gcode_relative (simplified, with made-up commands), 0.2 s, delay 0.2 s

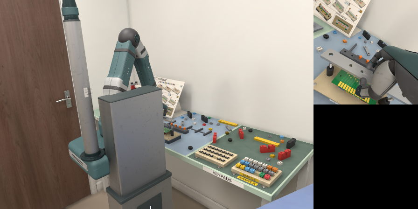R 257 -432 983, 28 1 -96, 1 -100 0, 15, tips 16 26 107, 17 66 108, 6 45 62. Base. Camera -836 486 1518, 74 -61 -30, -65 -76 -6

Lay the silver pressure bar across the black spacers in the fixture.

G91 G1 X-0.3 Y0.3 Z-9.9 A0.0 B0.0 C0.0 S0.1
